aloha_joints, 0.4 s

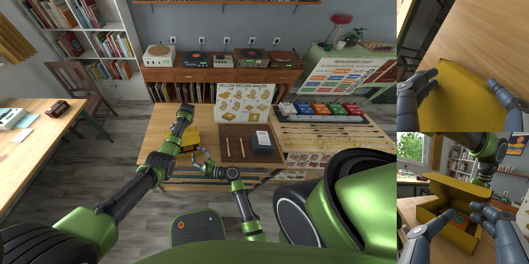R joints -1 -27 115 75 -63 -10, 458 -64 144, 91 42 -3, 41 -85 34, 25, tips 0 -22 145, 12 20 147, -12 20 146. L joints -25 41 52 -6 -75 130, 693 30 88, 11 58 -81, 38 -77 -51, 91, tips 0 54 146, 12 -53 147, -12 -54 146. Torso joints 697. Base. Head -10 54. Camera 105 -14 834, 58 -10 -81, -17 -99 0
[-0.442, 0.722, 0.908, -0.097, -1.307, 2.270, 0.72, 0.000, 0.054, 0.146, 0.012, -0.053, 0.147, -0.012, -0.054, 0.146, -0.016, -0.474, 2.002, 1.317, -1.097, -0.176, 0.20, 0.000, -0.022, 0.145, 0.012, 0.020, 0.147, -0.012, 0.020, 0.146, 0.697, 0.000, 0.000, 0.000, -0.173, 0.941]

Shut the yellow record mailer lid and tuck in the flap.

[-0.435, 0.709, 0.928, -0.083, -1.300, 2.293, 0.71, 0.000, 0.054, 0.146, 0.012, -0.054, 0.146, -0.012, -0.053, 0.147, -0.119, -0.407, 2.140, 0.826, -1.395, -0.124, 0.20, 0.000, -0.022, 0.145, 0.012, 0.021, 0.147, -0.012, 0.020, 0.146, 0.697, 0.000, 0.000, 0.000, -0.172, 0.942]
